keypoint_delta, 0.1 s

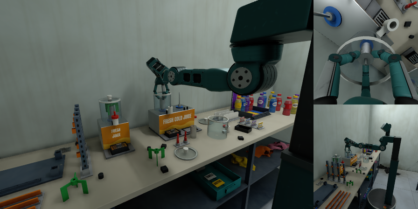R 32 202 1012, 2 100 2, -77 3 -64, 32, tips 0 -24 152, 21 12 152, -21 12 152. Base. Camera 452, -1 24 97, 100 4 0

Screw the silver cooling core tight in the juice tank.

R500498499492500490512500511t500516493i479488489m521488489 B500500500
